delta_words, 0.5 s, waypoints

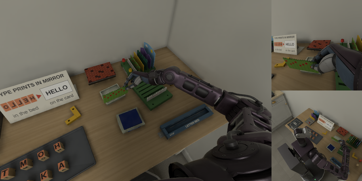R -42 455 368, -72 59 -37, -47 -3 88, 0, tips 13 33 104, 20 43 106, 6 44 105, -9 36 47, -18 35 43. Base. Camera 551, 0 79 61, 100 0 0

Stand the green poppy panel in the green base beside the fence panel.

R left 1t502514495i499493497m499494497r500500500l501499501 B504469500
